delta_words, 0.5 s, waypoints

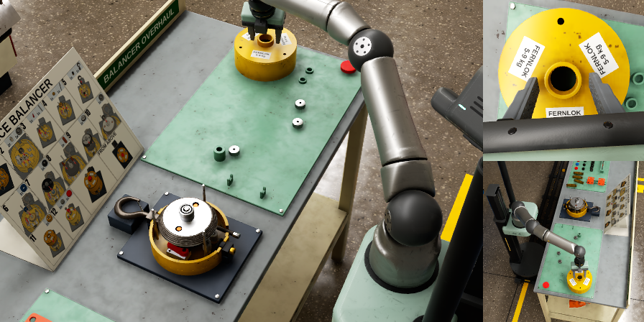R 51 1211 1565, 7 95 30, 98 0 -21, 61. Camera 2236, -1 74 67, 100 1 0

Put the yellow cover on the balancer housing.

R down 8 away 3 tipaway 0
